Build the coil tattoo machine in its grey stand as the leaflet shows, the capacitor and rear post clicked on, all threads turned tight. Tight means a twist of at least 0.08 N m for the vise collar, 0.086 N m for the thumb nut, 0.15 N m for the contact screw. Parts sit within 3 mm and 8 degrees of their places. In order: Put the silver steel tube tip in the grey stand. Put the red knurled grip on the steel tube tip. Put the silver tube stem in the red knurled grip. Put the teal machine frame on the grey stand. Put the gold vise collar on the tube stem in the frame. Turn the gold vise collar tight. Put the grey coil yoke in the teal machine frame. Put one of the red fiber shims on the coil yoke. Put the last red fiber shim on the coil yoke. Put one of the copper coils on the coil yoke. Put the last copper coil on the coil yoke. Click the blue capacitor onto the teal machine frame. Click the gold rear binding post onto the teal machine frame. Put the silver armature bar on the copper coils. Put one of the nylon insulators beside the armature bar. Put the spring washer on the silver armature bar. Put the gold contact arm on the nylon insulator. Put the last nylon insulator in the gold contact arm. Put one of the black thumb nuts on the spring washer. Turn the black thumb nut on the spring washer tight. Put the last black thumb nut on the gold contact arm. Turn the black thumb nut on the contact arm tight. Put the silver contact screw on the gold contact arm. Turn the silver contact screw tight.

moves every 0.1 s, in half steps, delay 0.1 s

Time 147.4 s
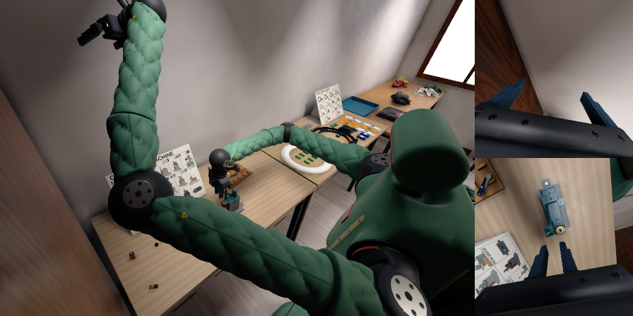C537 R488699442500600500560500420024e581657524 L394543443415547524538524589110e462584324

R477482599500510500500
R491496606501512502506
R505510604501512502500
R513516601500510500500
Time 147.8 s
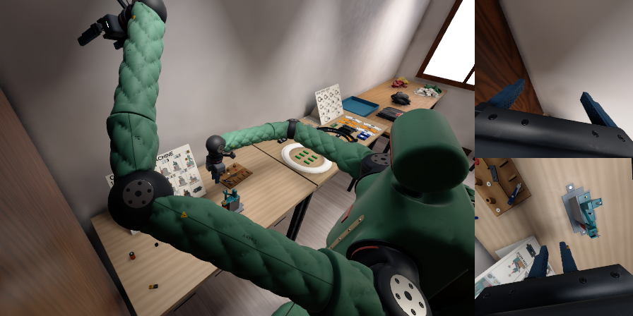C537 R483697464500600500553500415024e589654529 L395543443415547524538524589110e462584324

R516522598500510500500
R520528594501512502500
R526536595501512502500
R531540591500510500500e549508512
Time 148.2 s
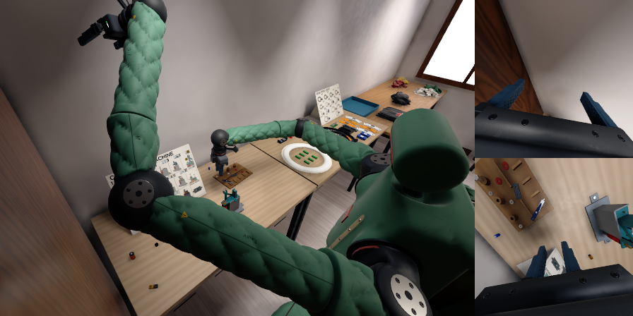C537 R487704486500600500546500411030e603654534 L395543443415547524538524589110e462584324

R535546587500510500500e547506510
R540550581501510502500
R545556574503508500500
R546558566502508499500
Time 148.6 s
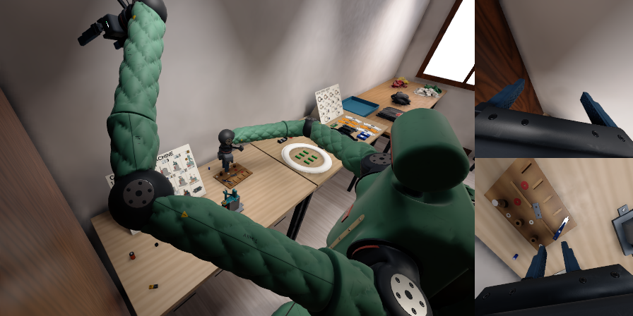C537 R495715506499600500539500408030e617655537 L395543443415546524538524589110e462584324

R544558547
R539550532
R528536516
R522524508
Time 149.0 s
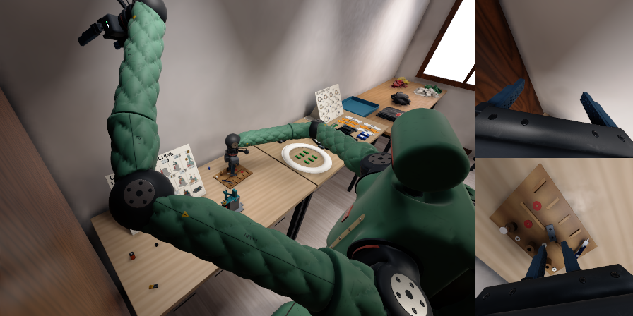C537 R505728516500600500536500407030e629658538 L395543443415547524538524589110e462584324

R513514500
R506506498
hold
R502498499
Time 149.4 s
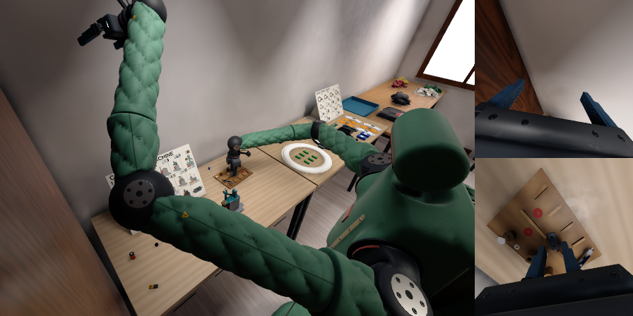C537 R506731517500600501536501407030e630659538 L395543443415547524538524589110e462584324

hold
hold
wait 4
R500506497
R500518497498502501500
